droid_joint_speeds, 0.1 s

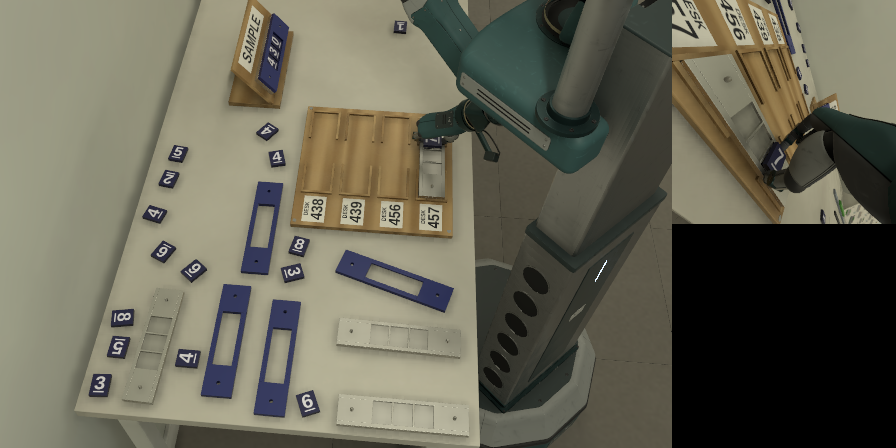R joints -16 98 132 -94 -40, 278 51 817, 33 -31 -89, 69 73 0, 24, tips 15 19 124, 15 70 126, 6 45 63. Torso joints 868. Base. Camera -414 884 1989, 45 -37 -81, -63 -78 0

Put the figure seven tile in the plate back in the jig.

[-0.01, -0.09, 0.06, 0.09, 0.06, 0.70, -0.001, -0.027, -0.001, -0.002, 0.032, -0.001, 0.000, 0.000, 0.000, 0.000, 0.000, 0.000, 0.00]
